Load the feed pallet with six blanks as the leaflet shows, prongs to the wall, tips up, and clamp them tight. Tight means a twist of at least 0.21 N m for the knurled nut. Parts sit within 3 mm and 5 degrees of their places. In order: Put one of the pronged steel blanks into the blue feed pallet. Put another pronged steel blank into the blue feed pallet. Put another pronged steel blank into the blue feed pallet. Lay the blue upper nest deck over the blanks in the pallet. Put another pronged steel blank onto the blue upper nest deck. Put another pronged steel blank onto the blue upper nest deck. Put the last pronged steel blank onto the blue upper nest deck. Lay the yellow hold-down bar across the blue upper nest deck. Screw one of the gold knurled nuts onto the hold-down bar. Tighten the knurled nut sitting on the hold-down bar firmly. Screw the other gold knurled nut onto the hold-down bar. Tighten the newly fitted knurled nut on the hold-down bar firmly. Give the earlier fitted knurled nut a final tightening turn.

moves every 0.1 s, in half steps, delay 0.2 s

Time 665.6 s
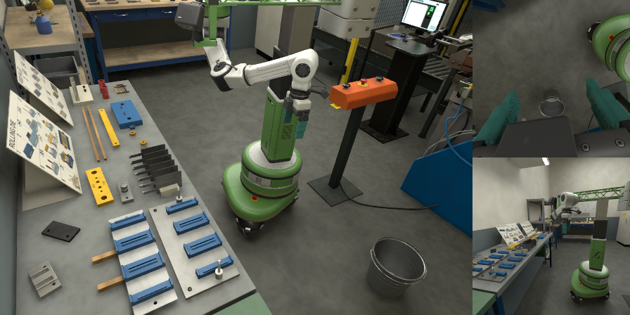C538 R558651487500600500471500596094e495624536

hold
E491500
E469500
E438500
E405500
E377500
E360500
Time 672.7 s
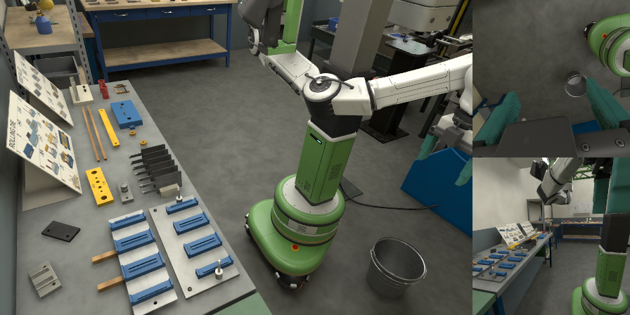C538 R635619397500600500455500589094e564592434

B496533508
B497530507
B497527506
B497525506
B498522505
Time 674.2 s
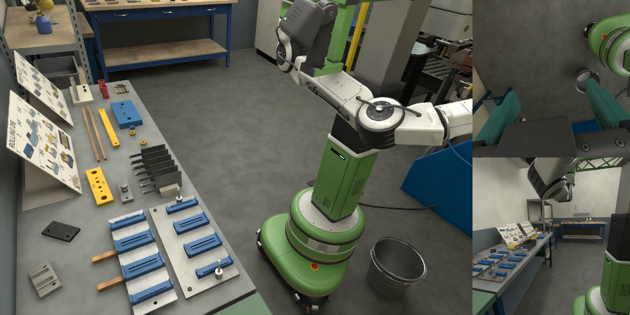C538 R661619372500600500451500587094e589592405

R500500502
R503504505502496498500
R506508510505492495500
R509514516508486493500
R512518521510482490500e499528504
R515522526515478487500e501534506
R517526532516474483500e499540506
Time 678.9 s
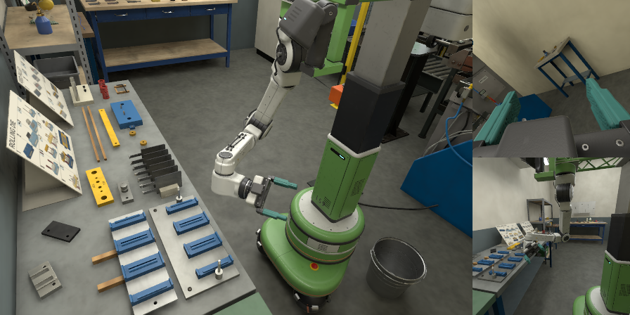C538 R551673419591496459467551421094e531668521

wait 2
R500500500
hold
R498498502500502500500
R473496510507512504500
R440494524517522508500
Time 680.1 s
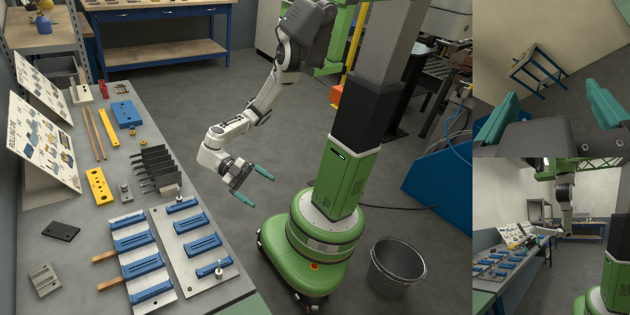C538 R528672428575516436440557444094e530661536

R375498555533548516500e508466549
R375500556535548518500e505466542
R375504558535550518500e501470535
R374506562535550518500
R373508566535550518500
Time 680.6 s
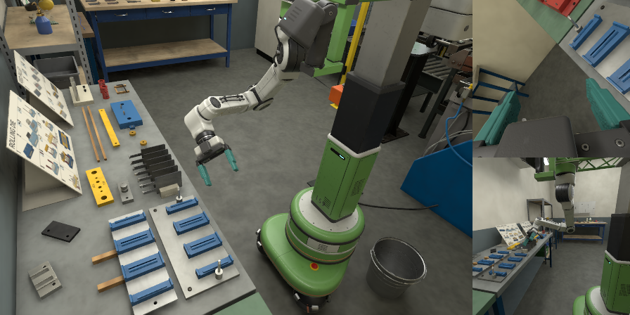C538 R494671442538548421417556495094e531651550

R374508569535550518500
R374510569535550518500
R376514571535550516500
R377516575537552516500
R378516580537552518500
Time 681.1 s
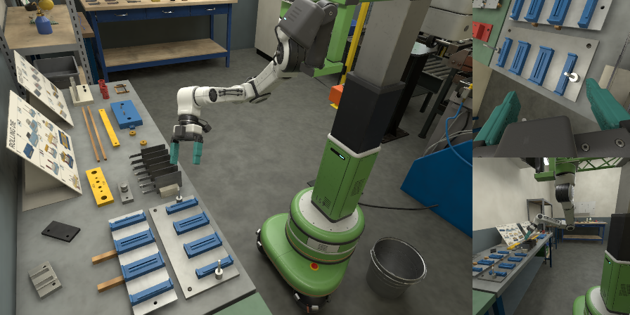C538 R461673460494574433420536548094e529646555

R382518579537550518500
R399516568533544516500
R425512553526534512500
R456508531515520507500
hold
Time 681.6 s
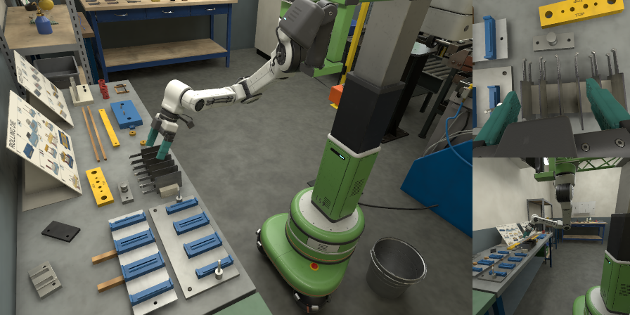C538 R432677479460586469446505584094e519645552

R500504500502502502500
hold
hold
hold
R500500500
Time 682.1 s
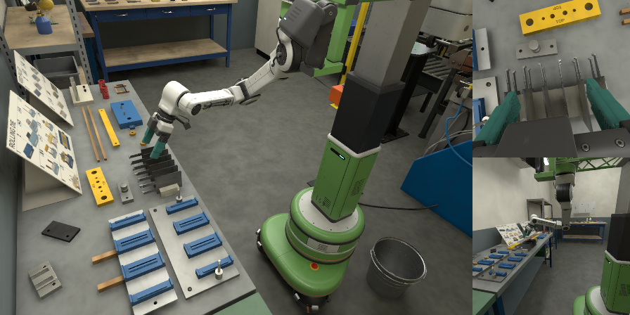C538 R428677482456586475451500587094e518646550

R511504498497500505460
R532508495489500520460
R551510491483500533460e624546496
R560510489479500538500e644540495
R562510487477500540460e652532486
R562510487476500542460e655524475
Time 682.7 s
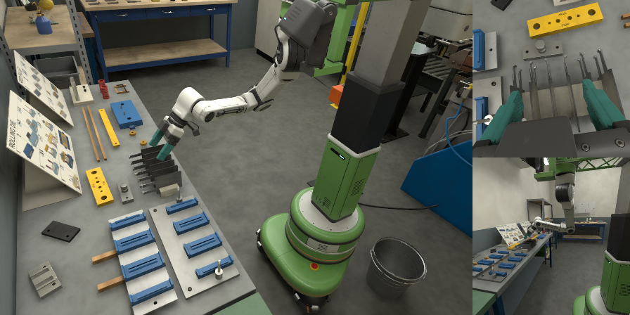C538 R436679481443575468451500587080e532652549

R564508487476500542460
R568512488476500542466
R568520488476500542500
R568526488474500543500
R562550489474498543500
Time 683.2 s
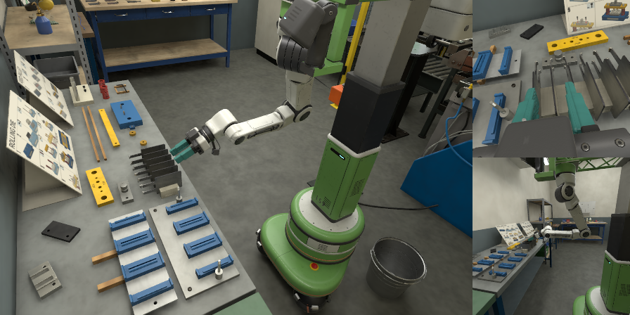C538 R453682477420540456452499588035e572657542

R551576491476498542500
R532582495483500531500
R513570497490500518500
R502542498
R500518500
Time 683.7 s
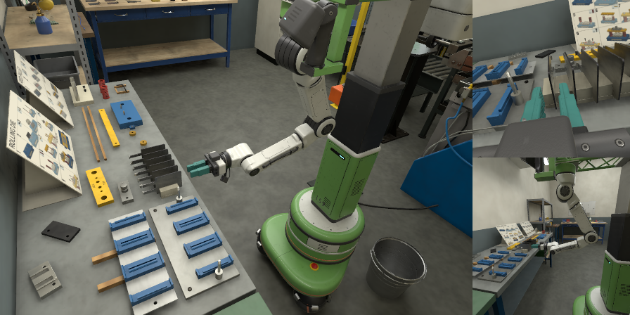C538 R465697475412503452452500588024e592661521

R500502502
hold
R498498500
R482500490
R462500479
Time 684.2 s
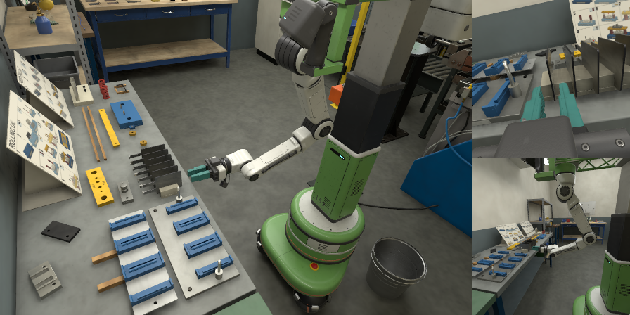C538 R465701475413501451451500587024e590662519

R450500475498502502500
R452500477
R467500483
R487500493
hold
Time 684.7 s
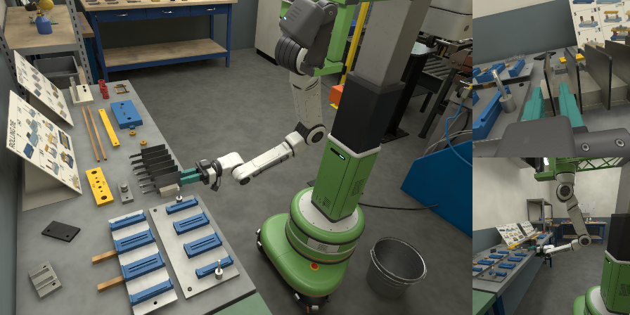C538 R455701470412500452452500588024e582667515

R502500500500500500477
R500500500
hold
hold
hold
hold
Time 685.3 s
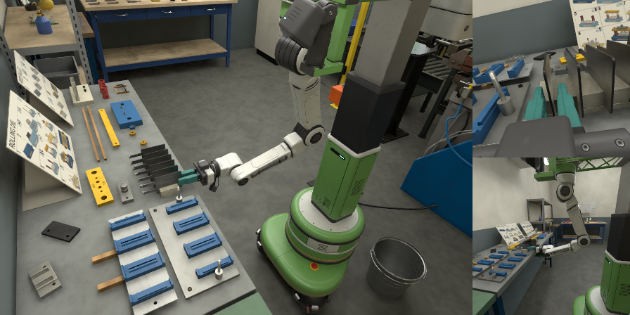C538 R454702469412500452452500588015e581667514

hold
hold
R500468502
R500436500
R502408498502500502500
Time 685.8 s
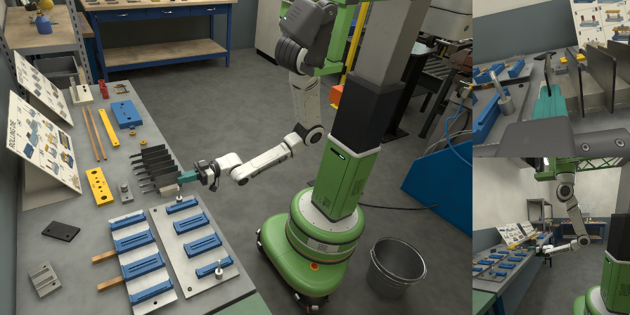C538 R454701469412500452452500588003e581667514

R506404489509500506500
R526420457529500519500
R545448424550498532500
R558476402567498539500
R564494393575498543500
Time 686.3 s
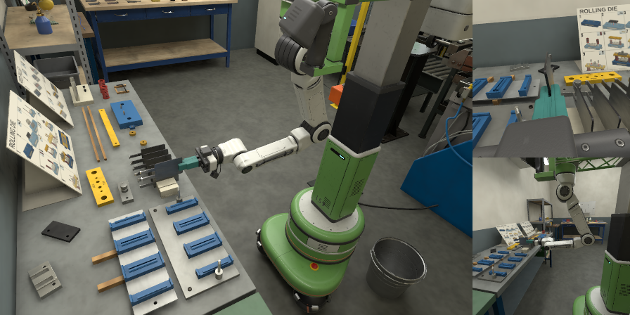C538 R458681463412501452452483586003e588664515

R566500387575498543500
R566502387573498541500
R568502388566498537500
R568502388556498533500
R568502388549498529500
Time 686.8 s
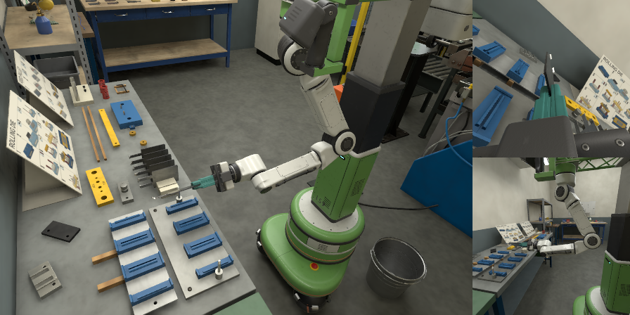C538 R475679435413501451470420551003e603660489

R568504388543498526500
R567512390540500525500
R562526397538500523500
R547560418529498517500
R532592448520498513500
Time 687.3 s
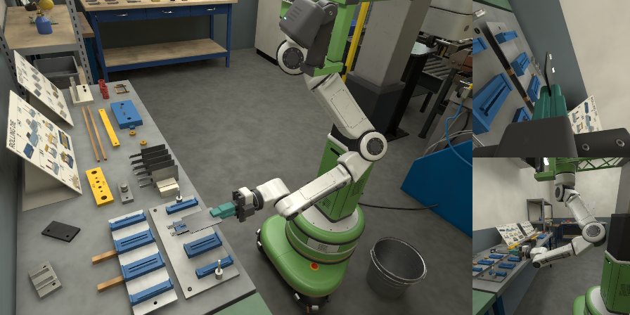C538 R493682405413500451493401512003e614643457

R515598477511500506500
R505582495
R502546502
R502516502
hold
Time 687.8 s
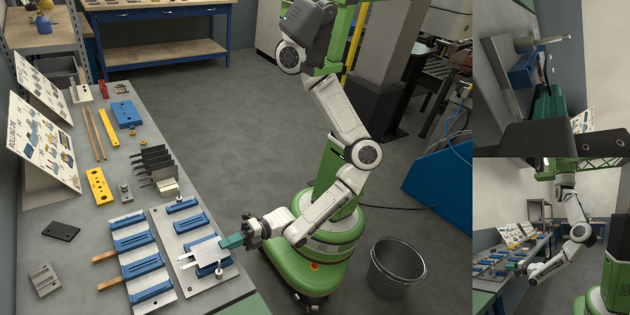C538 R499702395413500451500400499003e606642444

hold
R496506501498500502500e491504494
R494512501497500503500
R494514501
R498512500
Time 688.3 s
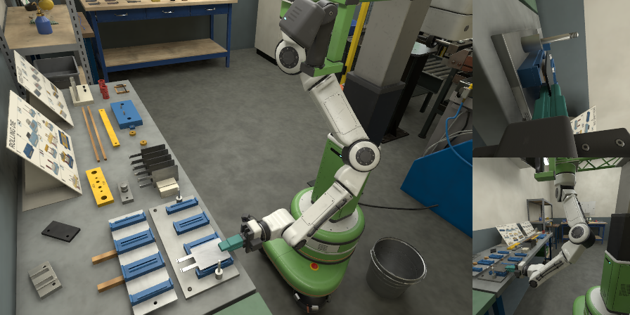C538 R499704395413500451500400500003e604644444

hold
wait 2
R500500500500500500510
R500500500500500500507
hold
hold
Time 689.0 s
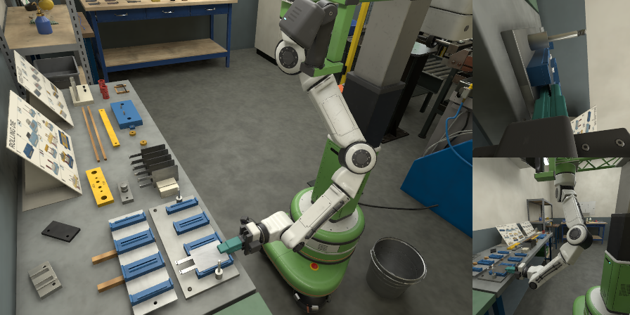C538 R498706395413500451500400500003e602645444

hold
hold
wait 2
R526498514
R548496531497500497514
R540492558480500489500
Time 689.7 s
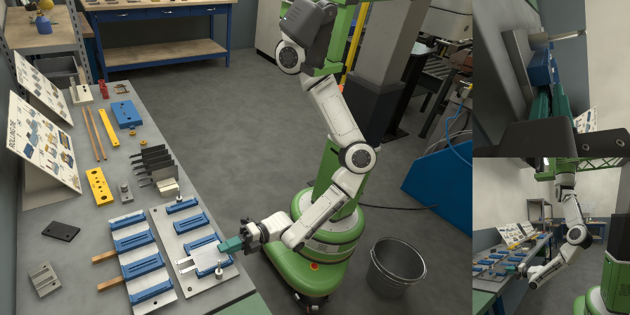C538 R498706395413499451501400500009e602645444

R511486582462500479500
R475482597445500470500
R451478604434500463500
R438476607429502462500
R436478607429502462500
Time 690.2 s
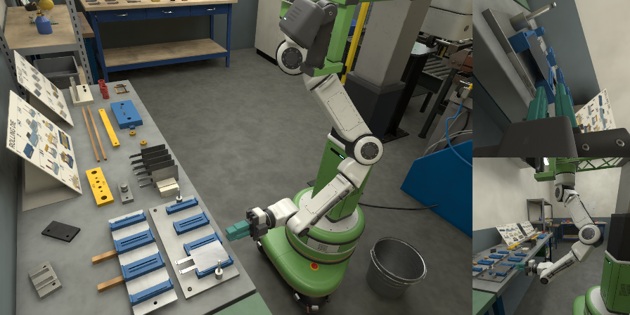C538 R503704412413500451486404525019e611646458

R436482605432500463500
R436486607438500466500e473534596
R438492607445500470500
R437500609455502474500
R435504609462502479500
